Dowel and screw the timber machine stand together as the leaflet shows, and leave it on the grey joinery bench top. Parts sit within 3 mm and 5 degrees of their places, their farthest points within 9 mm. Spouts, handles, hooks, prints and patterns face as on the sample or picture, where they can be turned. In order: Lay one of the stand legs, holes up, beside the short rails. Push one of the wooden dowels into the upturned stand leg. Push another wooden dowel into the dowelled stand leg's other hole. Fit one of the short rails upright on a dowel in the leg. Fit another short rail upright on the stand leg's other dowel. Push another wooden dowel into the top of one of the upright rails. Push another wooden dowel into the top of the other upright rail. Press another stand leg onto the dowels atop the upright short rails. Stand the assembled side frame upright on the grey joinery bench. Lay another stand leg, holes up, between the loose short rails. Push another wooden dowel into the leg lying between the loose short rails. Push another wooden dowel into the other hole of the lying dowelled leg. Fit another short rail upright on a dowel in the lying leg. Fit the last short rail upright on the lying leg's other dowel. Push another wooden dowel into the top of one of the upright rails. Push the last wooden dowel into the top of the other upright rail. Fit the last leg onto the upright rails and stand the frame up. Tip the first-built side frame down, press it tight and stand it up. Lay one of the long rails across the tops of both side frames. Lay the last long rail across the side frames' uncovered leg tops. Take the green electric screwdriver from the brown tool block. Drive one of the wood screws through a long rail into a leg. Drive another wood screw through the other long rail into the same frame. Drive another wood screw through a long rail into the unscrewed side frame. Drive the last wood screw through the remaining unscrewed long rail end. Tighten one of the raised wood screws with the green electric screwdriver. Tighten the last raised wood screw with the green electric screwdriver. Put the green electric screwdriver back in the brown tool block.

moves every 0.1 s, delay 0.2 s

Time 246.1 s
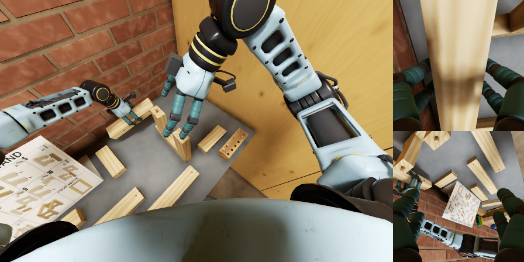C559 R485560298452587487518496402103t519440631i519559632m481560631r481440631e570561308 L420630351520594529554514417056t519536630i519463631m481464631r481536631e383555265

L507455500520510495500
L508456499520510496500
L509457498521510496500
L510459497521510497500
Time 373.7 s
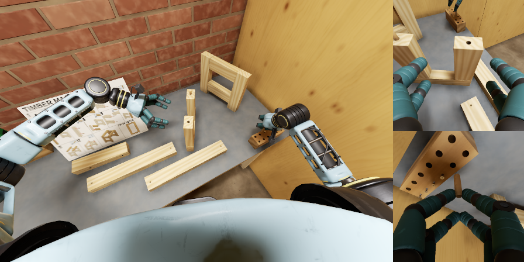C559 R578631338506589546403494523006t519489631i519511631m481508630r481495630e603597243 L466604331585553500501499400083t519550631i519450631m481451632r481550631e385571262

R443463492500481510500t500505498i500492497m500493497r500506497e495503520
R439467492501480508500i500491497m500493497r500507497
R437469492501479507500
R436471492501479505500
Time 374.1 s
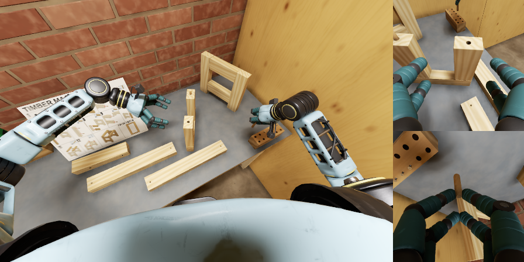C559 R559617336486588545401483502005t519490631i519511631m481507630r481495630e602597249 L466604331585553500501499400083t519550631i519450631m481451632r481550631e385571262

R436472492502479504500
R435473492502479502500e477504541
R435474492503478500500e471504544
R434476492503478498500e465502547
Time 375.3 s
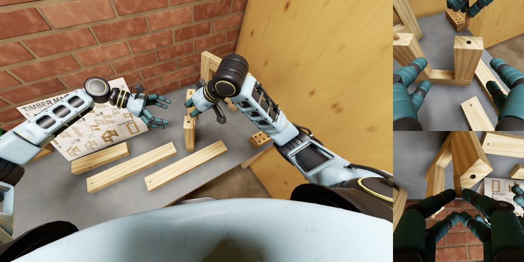C559 R492595329465588532423493436005t519490631i519511631m481507630r481495630e570592292 L466604331585553500501499400083t519550631i519450631m481451632r481550631e385571262

hold
R499500499t500503499i500494497m500496498r500504498
Ri500495498m500497499
hold
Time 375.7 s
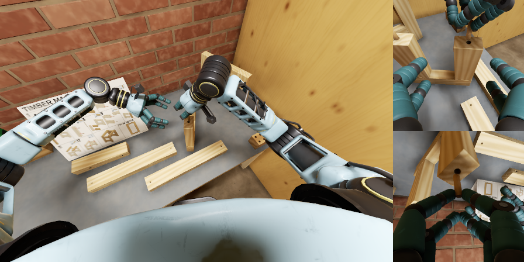C559 R488596329465588531426494432005t519489631i519511631m481507630r481495630e567591293 L466604331585553500501499400083t519550631i519450631m481451632r481550631e385571262

R500500499
R501503498499499502500
R501506498499499503500
R501507498
R501507499
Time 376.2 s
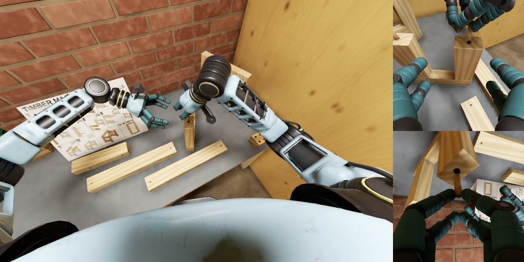C559 R488597328463588530427493432006t519489631i519511631m481508631r481495630e568592292 L466604331585553500501499400083t519550631i519450631m481451632r481550631e385571262

R501506499
R501506499
hold
hold
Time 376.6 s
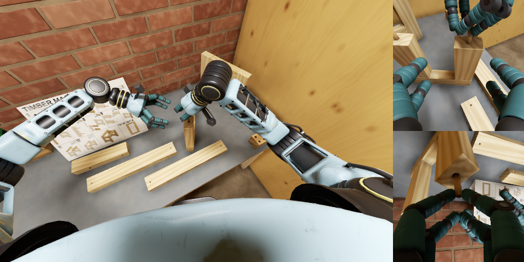C559 R487599328462587530427492432006t518489631i519511631m481508631r481495630e569593291 L466604331585553500501499400083t519550631i519450631m481451632r481550631e385571262

hold
Rt500503499i500496498r500503499
Rt500501500i500499500m500499500r500501500
Rt500499500i500501500m500501500r500499500
Rt500497500i500503500m500503500r500497500
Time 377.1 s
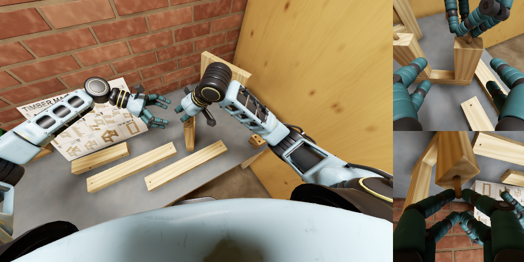C559 R488600328462587530427492432006t518489631i519511631m481508631r481495630e569593291 L466604331585553500501499400083t519550631i519450631m481451632r481550631e385571262

Rt500496500i500504500m500504500r500496500
Rm500504500
Rt500499500i500501500m500504500r500494500
Rm500503500r500494500
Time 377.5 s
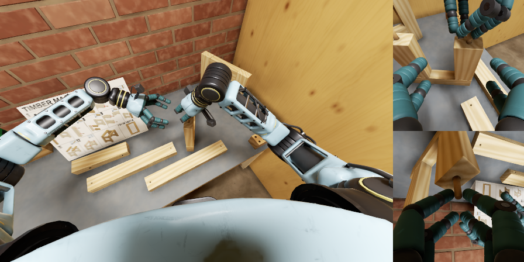C559 R487600328462588530427492432012t518486631i519514631m481511631r481492631e569593291 L466604331585553500501499400083t519550631i519450631m481451632r481550631e385571262

hold
hold
R501499499m500501500
R501494499
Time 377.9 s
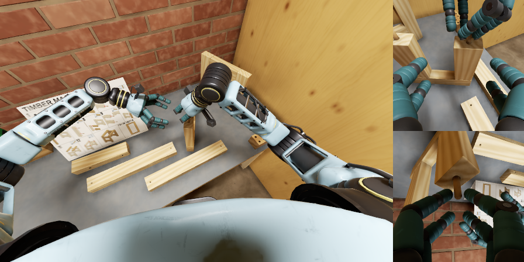C559 R487600328462587530427492432014t518485631i519515631m481514631r481486631e569593291 L466604331585553500501499400083t519550631i519450631m481451632r481550631e385571262

R501489499
R501485499
R501485499
R501489499
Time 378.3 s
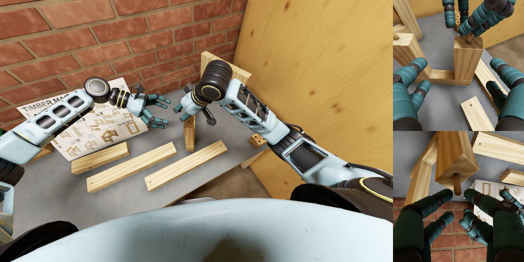C559 R488597328462587530427492432014t518485631i519515631m481515631r481485631e568592292 L466604331585553500501499400083t519550631i519450631m481451632r481550631e385571262

hold
hold
Rt500505500i500495500m500495500r500505500
hold
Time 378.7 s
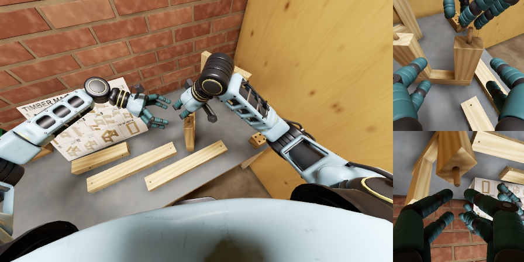C559 R488594328462588530427492432014t518485631i519515631m481515631r481485631e568591293 L466604331585553500501499400083t519550631i519450631m481451632r481550631e385571262

Rt500505500i500495500
Rt500505500i500495500m500495500r500505500
Rt500505500i500495500m500495500r500505500
Rt500505500i500495500m500495500r500505500
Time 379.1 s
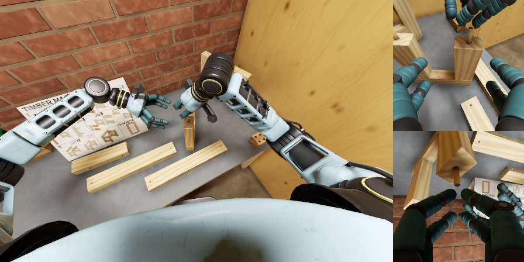C559 R488594328462587530427492432002t518491631i519510631m481510631r481490631e568591293 L466604331585553500501499400083t519550631i519450631m481451632r481550631e385571262

Rt500501499i500498499m500499499r500501499
Rt500507497i500489495m500490496r500510496
Rt500505498i500493497m500494498r500506498
R500503499
R500506499m500495498
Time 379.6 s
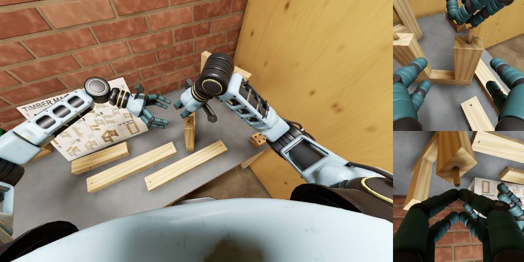C559 R488594328462587530427492432000t518495631i519507631m481506631r481494631e568591293 L466604331585553500501499400083t519550631i519450631m481451632r481550631e385571262

R501509499
R501509499
R501510499t500503499i500494498r500505498
R501511499
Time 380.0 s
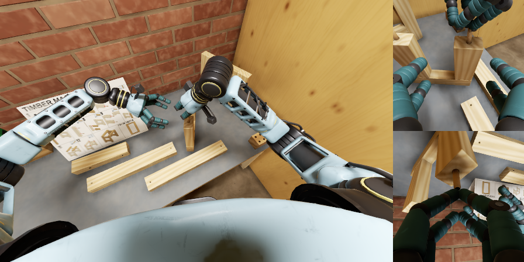C559 R488597328462587530427492432000t518495631i519507631m481506631r481494631e568592292 L466604331585553500501499400083t519550631i519450631m481451632r481550631e385571262

R501512499t501509495i500484492m500485492r500515492
R501513499t501516490i500473483m500475484r500525484
R500514499t501519488i500469479m500471480r500529480
R500514498
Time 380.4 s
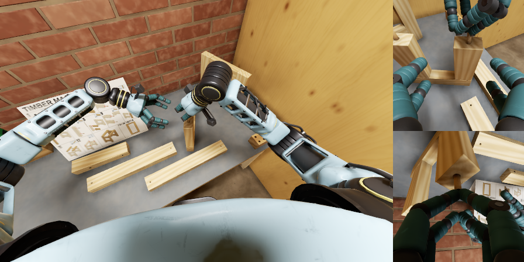C559 R488599329462587530427492432000t518496630i519507631m481506631r481495631e569593292 L466604331585553500501499400083t519550631i519450631m481451632r481550631e385571262

R500515498
R500515498
R500515498
hold
